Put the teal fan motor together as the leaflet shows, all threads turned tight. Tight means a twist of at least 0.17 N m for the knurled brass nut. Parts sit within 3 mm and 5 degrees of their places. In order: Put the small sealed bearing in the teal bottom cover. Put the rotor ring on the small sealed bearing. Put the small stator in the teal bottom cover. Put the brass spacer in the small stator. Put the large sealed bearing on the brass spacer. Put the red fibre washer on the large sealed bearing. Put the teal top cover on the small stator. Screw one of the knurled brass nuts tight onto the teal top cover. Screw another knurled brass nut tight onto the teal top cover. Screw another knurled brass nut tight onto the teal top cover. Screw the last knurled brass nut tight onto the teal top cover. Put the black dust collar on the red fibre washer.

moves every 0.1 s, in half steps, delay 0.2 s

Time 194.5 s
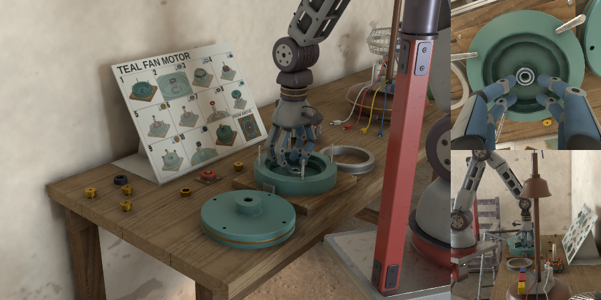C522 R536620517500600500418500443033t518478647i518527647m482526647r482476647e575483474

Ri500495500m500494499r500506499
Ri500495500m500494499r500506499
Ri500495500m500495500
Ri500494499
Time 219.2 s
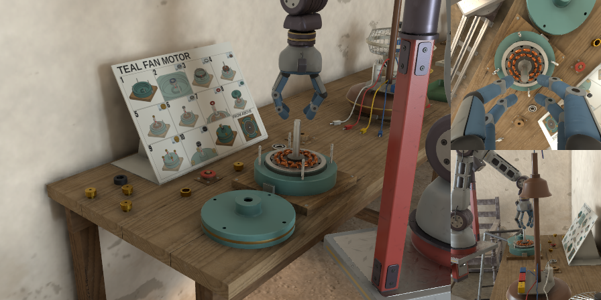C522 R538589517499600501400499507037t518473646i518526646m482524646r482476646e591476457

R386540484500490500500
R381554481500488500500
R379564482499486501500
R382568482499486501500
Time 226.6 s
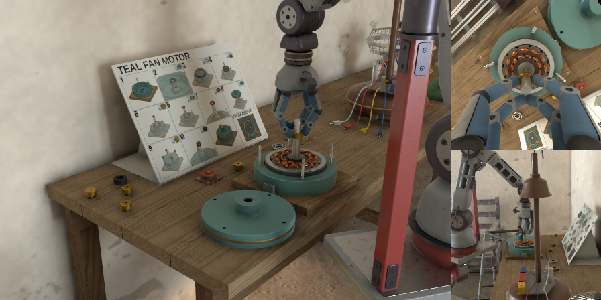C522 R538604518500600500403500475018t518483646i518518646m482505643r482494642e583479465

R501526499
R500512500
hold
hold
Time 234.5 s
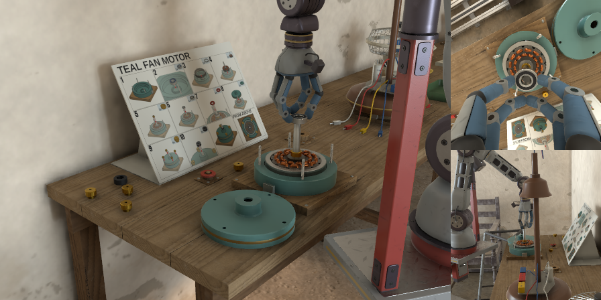C522 R537591517500600500410500456033t518476647i518525647m482506641r482494641e589476458

Rt500514496i500480494m500496499r500504499
Rt500505499i500493499m500499500r500501500
R500502500t500499500i500501500m500501500r500499500
hold
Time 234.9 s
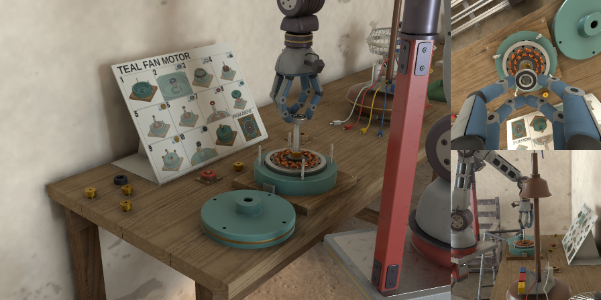C522 R537592517500600500410500456034t518476647i518526647m482506641r482493641e589476458

Rt500499500
Ri500500499m500501500r500499500
Rt500497500i500502500m500503500r500497500
R500492500t500493499i500506499m500512502r500488502
R500484500t500492499i500508500m500519504r500481504
R500480500t500496500i500505500m500518504r500482504
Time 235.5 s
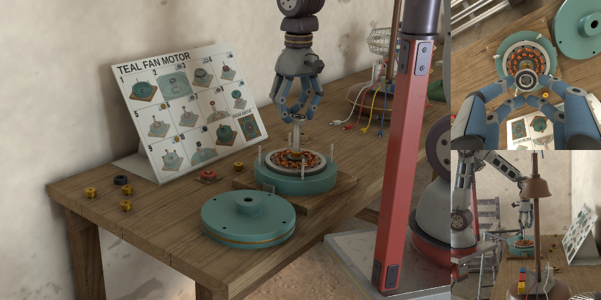C522 R537592517500600500410500456039t518473647i518528647m482508641r482491641e589476458

R500484500t501500500i500501500m500513503r500487503
R500490500t500502500i500498500m500507501
Rm500504501r500496501
Ri500498500
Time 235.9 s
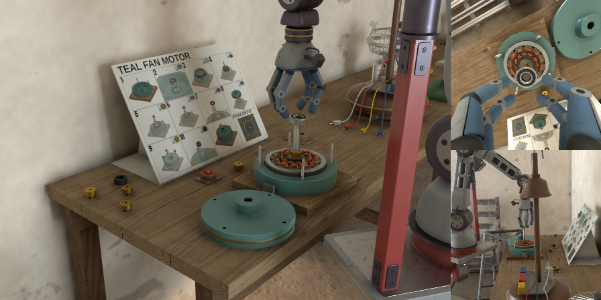C522 R537588517500600500410500456051t518467647i518534647m482527646r482472646e590476457

hold
Rt500509500i500494500m500495500r500505500
Rt500508501i500495501m500495501r500505501
Rt500508501i500495501m500495501r500505501
Rt500508500i500494500m500495500r500505500
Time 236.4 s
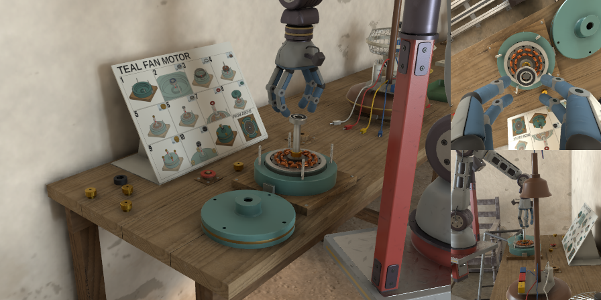C522 R537588517500600500410500456045t518470646i518531647m482530646r482469646e591476457

Ri500493500m500494500r500506500
Ri500493499m500493499r500507499
Ri500494500m500494500r500506500
hold
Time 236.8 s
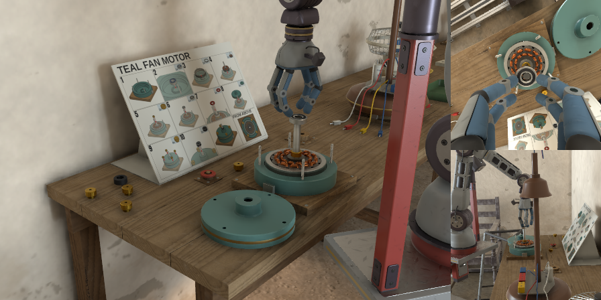C522 R537588517500600500410500456027t518481647i518524647m482524647r482476647e590476457

Rm500498500r500502500
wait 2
R499500499
hold
R500504500
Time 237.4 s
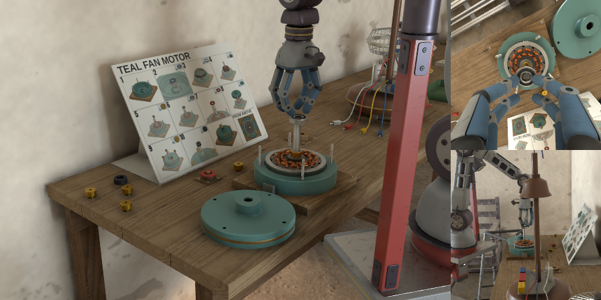C522 R537588517500600500410500456020t518482647i518518647m482518647r482482647e590476457

R500510500
R500514500
R500516500i500500499
R500524500t501500500i500499499
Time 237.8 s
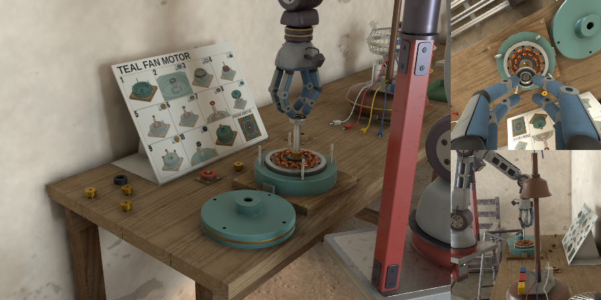C522 R537589517500600500410500456019t518482647i518518647m482518647r482482647e590476457

R500530500t501499500
R500538500i500498501
R501546499t501499501i500496501
R501552499
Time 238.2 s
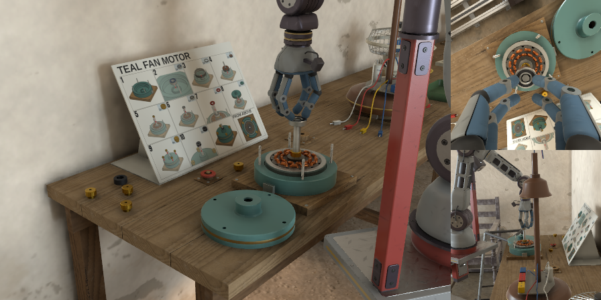C522 R537591517500600500410500456020t519482646i518518645m482518647r482482647e589476458

R501552499
R503552500
R504552498
R503552497
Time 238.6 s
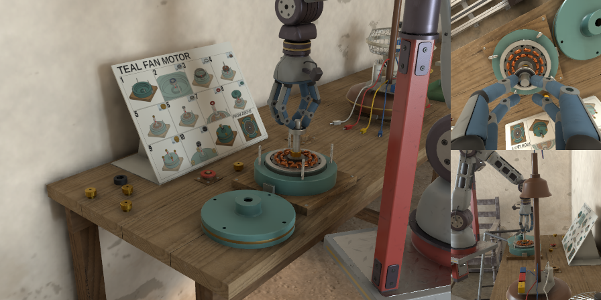C522 R537597517500600499410500456017t519481646i518514644m482518647r482482647e586478462

R501552499
R503554500
R504552498
R504546498
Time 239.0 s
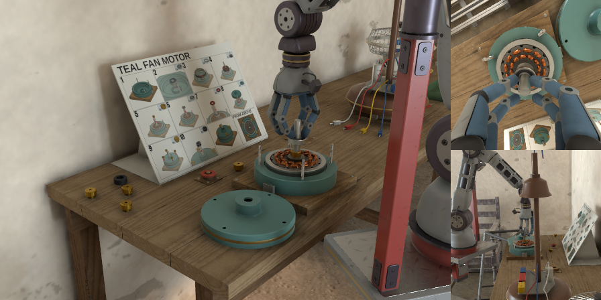C522 R537603517500600499410500456016t520480647i518513643m482518647r482482647e584478464

R503540497
hold
hold
R504514498
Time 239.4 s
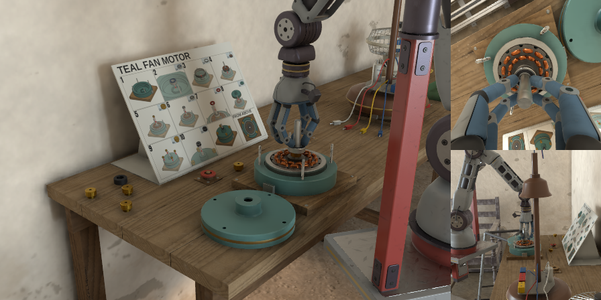C522 R537607517500600499410500456016t520481646i518513643m482518647r482482647e581479467

R504492498t500500501i500500501
R501450499t500499500i500500499
R500410500i500499498m500501500r500499500
R497398500t500498499i500500499m500502500r500498500
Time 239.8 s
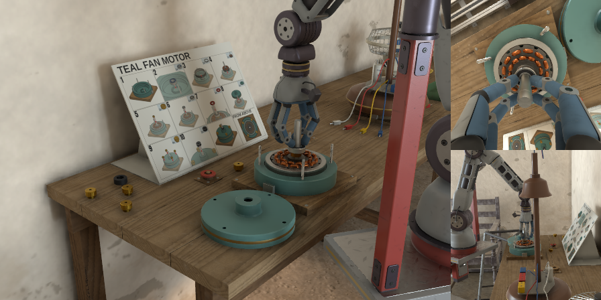C522 R537607517500600499410500456017t520481647i518515645m482518647r482482647e582479466

R490414502i500501500
R466446507500498500500t500496500i500504501m500505500r500495500
R442482512t499493500i500510502m500508500r500492500
R416520517499496499500t499490501i500514503m500511500r500489500
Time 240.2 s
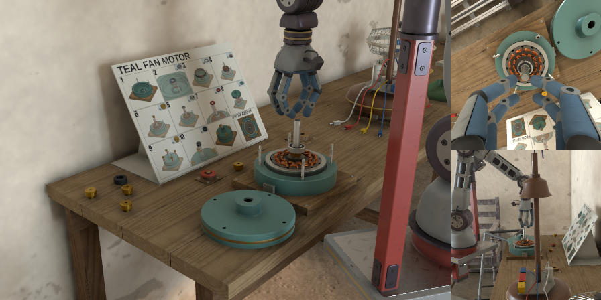C522 R535586517500600500410500456020t520479646i518515643m482520647r482480647e590476457

R399544520500496500500t499491500i500514502m500510500r500490500
R392562522500496500500
R394568519501496501500t500498500
R397574519501494501500
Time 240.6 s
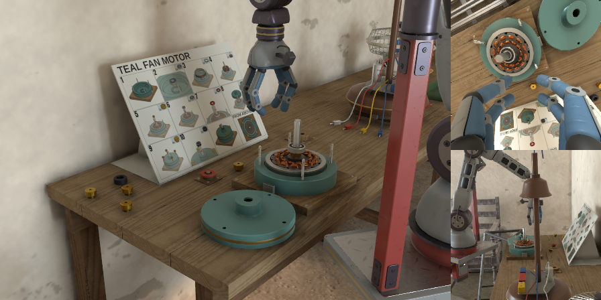C522 R520590520500600500411500454042t519469647i518528646m482530647r482470647e579479465

R403576518500494503500
R409580518499496501500i500501500
R423580515
R449566510501498501500
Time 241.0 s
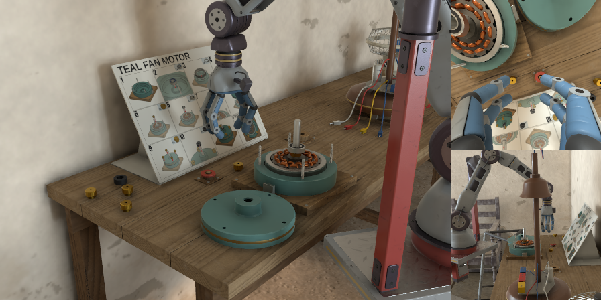C522 R498605524500600500413500451048t519467647i518532646m482533647r482467647e560489476

R476544505
R492522500
hold
R500500500
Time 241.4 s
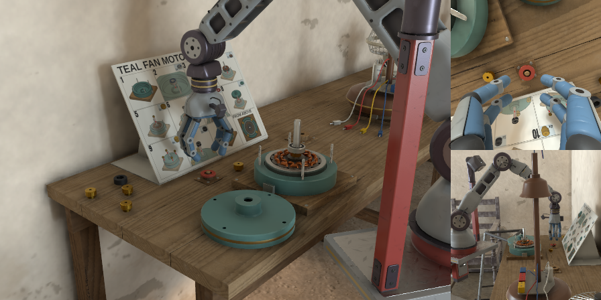C522 R486618526501600500414501449049t519467647i518533646m482533647r482467647e547499482

hold
R501502501
R500508500
R499520501
R497534500
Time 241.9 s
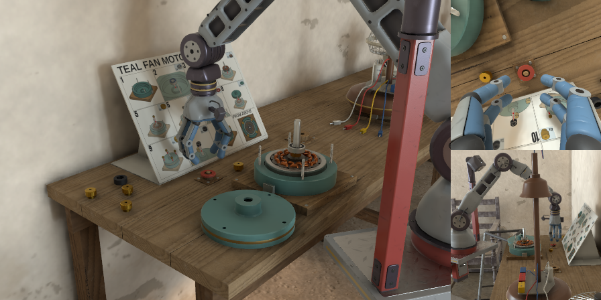C522 R486620526500600500414500450049t519467647i518533646m482533647r482467647e547500483

R499546501
R499540501
R500528500
R500512500
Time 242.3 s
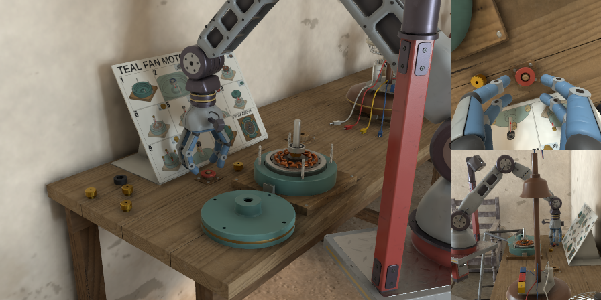C522 R485627526500600500414500450049t519467647i518533646m482533647r482467647e544502484

R500504500
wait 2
Rt500504500i500497501m500496500r500504500
R501500501t500507500i500494501m500493500r500508500
Rt500510500i500490500m500490500r500510500
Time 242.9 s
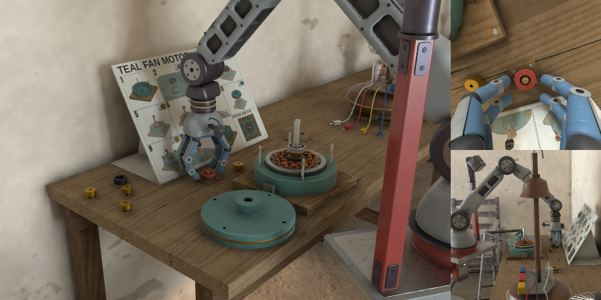C522 R485630526500600500414500450049t519467647i518533646m482533647r482467647e543504485

Rt500510500i500489500m500488500r500511500
Rt500511500i500488500m500488500r500511500
Rt500499500i500500499m500494500r500506500
Rt500503499i500495498m500498499r500502499
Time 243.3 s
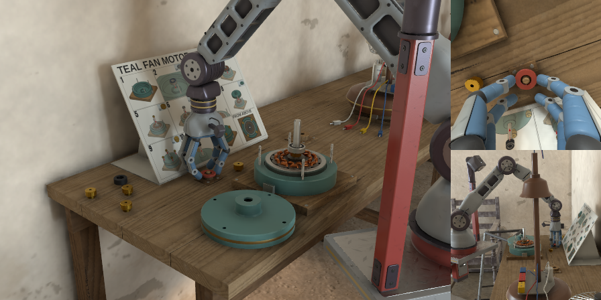C522 R486630526500600500414500450032t519477647i518525648m482521647r482478647e543504485

Rt500507498i500489497m500495498r500505498
Rt500510497i500487497m500493497r500507497
hold
hold
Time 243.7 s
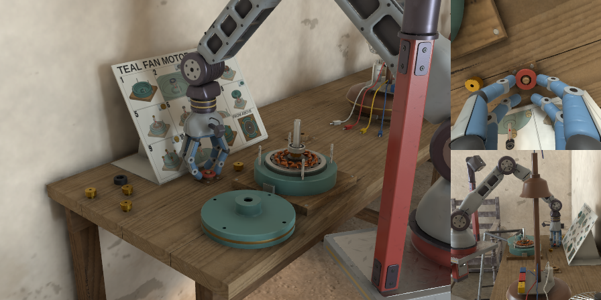C522 R486630526500600500414500450031t519477647i518525647m482515646r482485646e543504485

R500486500
R503466500
R510436498
R524412495500498500500
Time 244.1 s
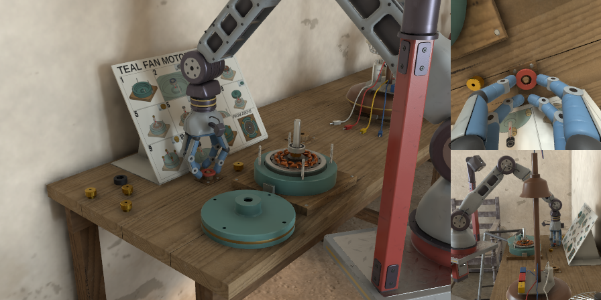C522 R486628526500600500414500450031t519478647i518525647m482510644r482489644e543504485

R549398489
R575396485500498500500
R594406482499496499500
R607418480499496499500
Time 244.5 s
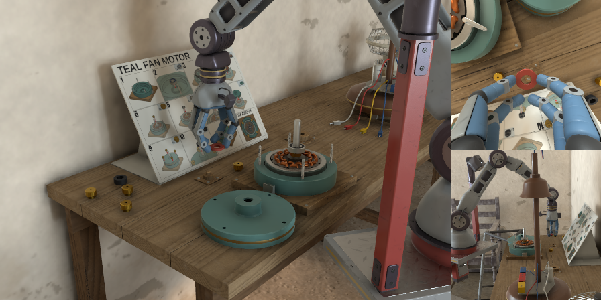C522 R496606525499600501414500449031t519478647i518525647m482510644r482489644e558491477

R615428477499496499500
R618436477
R614452478500498497500
R604466480
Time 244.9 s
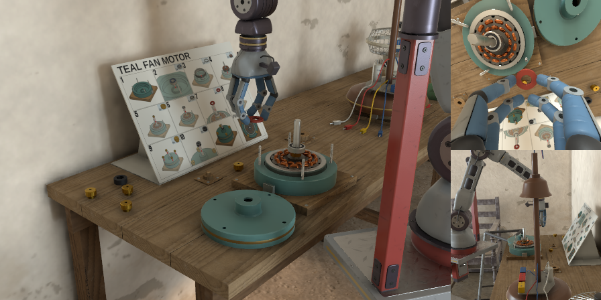C522 R516592521499600500416499446031t519478647i518525647m482510644r482489644e574482468

R575492485499498499500
R542512490
R517514497
R506504500501500499500
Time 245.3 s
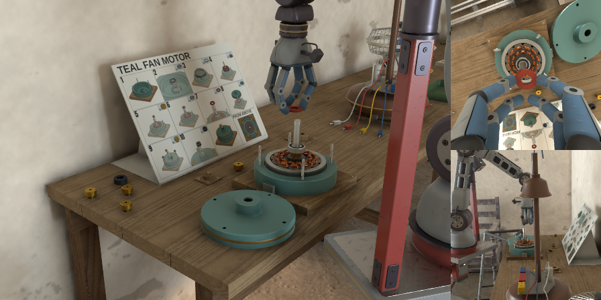C522 R535587517499600500416499445031t519478647i518525647m482510644r482489644e589476457

hold
hold
R500508500
R501518501
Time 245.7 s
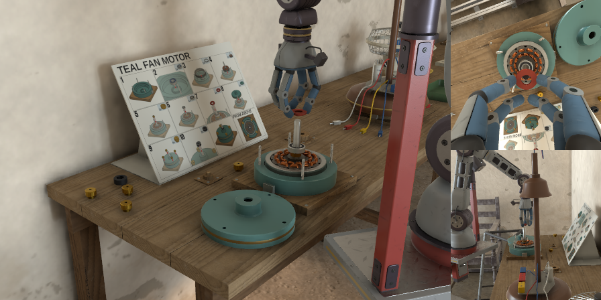C522 R536588517500600500416500445031t519478647i518525647m482510644r482489644e590476457

R501524501
R501528501
R500536500
R500546500
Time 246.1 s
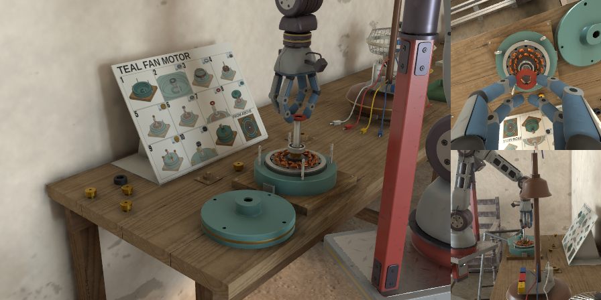C522 R537592517500600500416500445031t519478647i518525647m482510644r482489644e589477458

R500552500
R500552500
R500540500
R501526499
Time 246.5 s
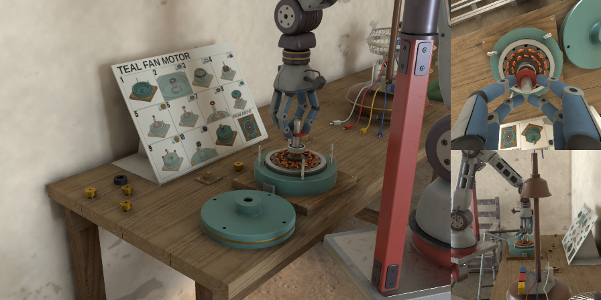C522 R537602517500600500416500445031t519478647i518525647m482510644r482489644e585478463

R500512500
R500504500
hold
hold
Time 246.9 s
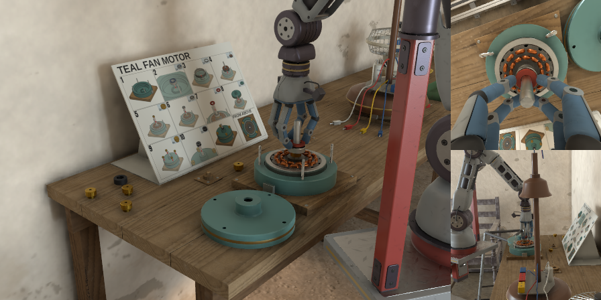C522 R537607517500600500416500445031t519478647i518525647m482510644r482489644e582479466

Rt500504499i500494499
R500502500t500499500i500499500
Ri500501500m500501500r500499500
R500498500
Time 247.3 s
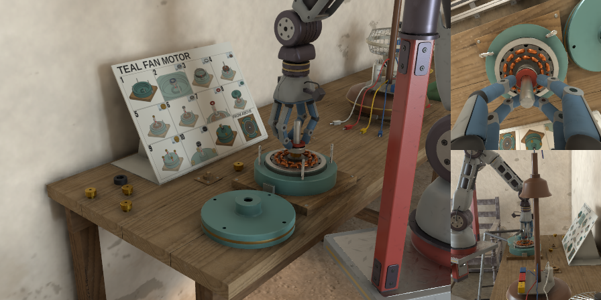C522 R537607517500600500416500445032t519477647i518525648m482510644r482489644e582479466

R500480500t500499500i500501500m500502500r500498500
R500456500i500501500m500502500r500498500
R500424500t500495500i500504500m500506501r500494501
R499402499t500493500i500507499m500515502r500486502
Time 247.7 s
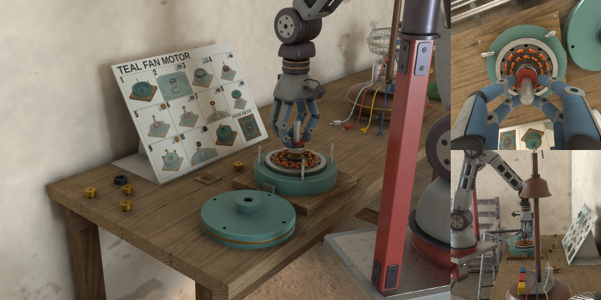C522 R537604517500600500416500445035t519476647i518527648m482512644r482488644e583479465

R491410486500504500500t500491499i500509499m500518502r500482502
R482438469500510500500t500491499i500509499m500518501r500482501
R466476440500520500500t500495500i500505500m500512501r500488501
R448508415499530501500t500498500i500501500
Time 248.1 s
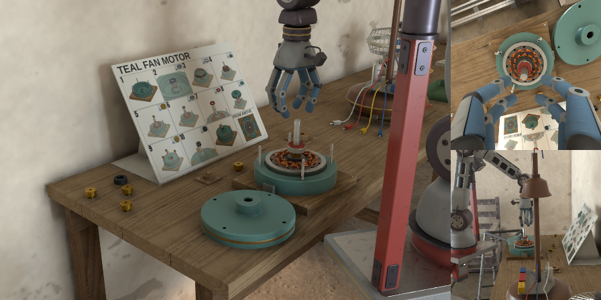C522 R535585514500600501415500448053t519466647i518536647m482529646r482471646e591476454

R438534400497540500500i500499500
R436550396497546500500
R437560394499550501500m500501500r500499500
R439566399499550501500
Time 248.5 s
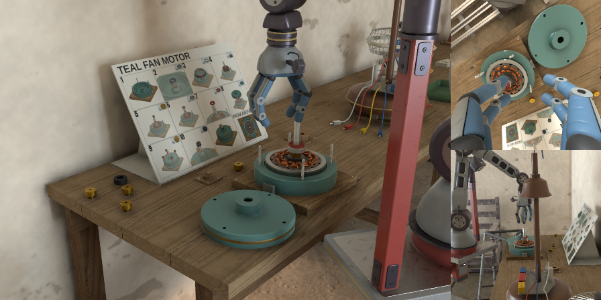C522 R523590494501600500404501473057t519464647i518537647m482535647r482465647e589476451

R443572405499544501500
R449574417499534501500
R466564443499522501500
R484548471499512501500
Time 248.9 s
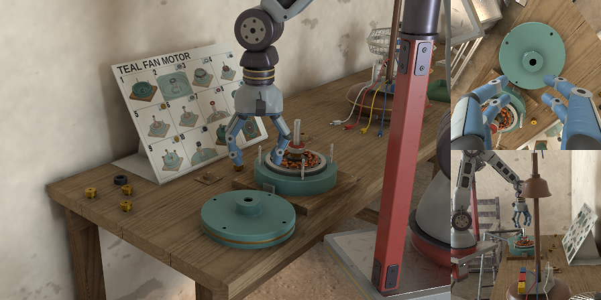C522 R513603476501600501400501502056t519464647i518537647m482536647r482464647e581477451

R495526490
hold
R500502500
hold
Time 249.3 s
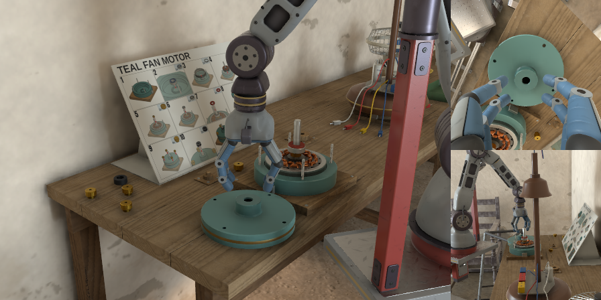C522 R510611470500600500400500510056t519464647i518537647m482536647r482464647e571480452

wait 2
R500510500
R499522499
R497540500
R500550500
